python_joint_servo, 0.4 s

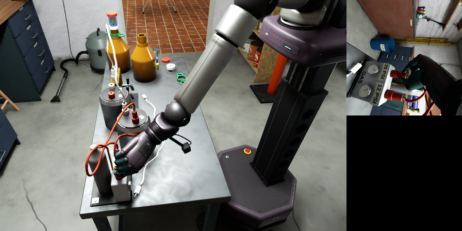R joints -26 84 -12 63 7 -27 -51, 766 212 149, 68 -36 -64, 52 85 7, 2, tips 13 37 123, 15 62 125, 7 46 63, -11 44 55, -22 42 51. Torso joints 896. Base. Camera 754 671 726, -24 -72 -65, -95 32 0
arm.servo_j([-0.454, 1.458, -0.202, 1.094, 0.119, -0.469, -0.895])
arm.gripper.move(0.002)
arm.move_thumb(0.013, 0.037, 0.123)
arm.move_index(0.015, 0.062, 0.125)
arm.move_middle(0.007, 0.046, 0.063)
arm.move_ring(-0.011, 0.044, 0.055)
arm.move_little(-0.022, 0.042, 0.051)
torso.move(0.896)
base.move(0.000, 0.000, 0.000)

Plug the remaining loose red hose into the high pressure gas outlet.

arm.servo_j([-0.499, 1.457, -0.264, 1.054, 0.197, -0.330, -0.945])
arm.gripper.move(0.000)
arm.move_thumb(0.020, 0.066, 0.109)
arm.move_index(0.022, 0.028, 0.108)
base.move(0.000, 0.000, -0.001)
